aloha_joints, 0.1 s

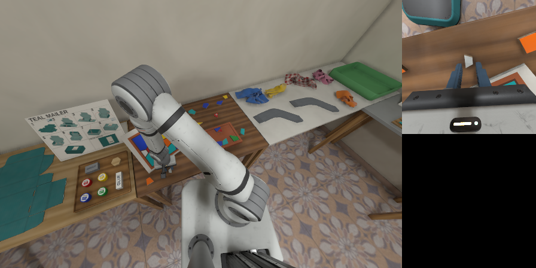R joints -54 46 128 -4 6 -132, 291 315 37, 1 0 -100, -18 98 -1, 27. Torso joints 601. Base. Camera -6 144 820, 56 -4 -83, -8 -100 0
[-0.943, 0.795, 2.236, -0.078, 0.110, -2.301, 0.24, 0.601, 0.000, 0.000, 0.000]

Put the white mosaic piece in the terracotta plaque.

[-0.941, 0.839, 2.222, -0.104, 0.079, -2.278, 0.24, 0.601, 0.000, 0.000, 0.000]
